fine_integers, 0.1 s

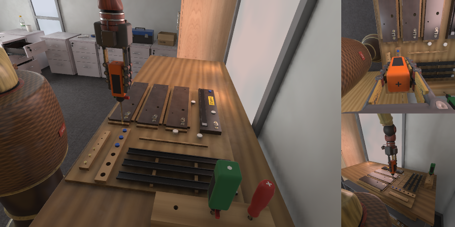R 439 -53 230, 0 -1 -100, 96 -28 0, 41. Base. Camera 494 -615 487, 18 81 -55, 98 -17 6
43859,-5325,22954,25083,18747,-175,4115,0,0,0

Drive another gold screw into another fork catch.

48664,-2032,23087,25089,18741,26,2040,-5,5,0
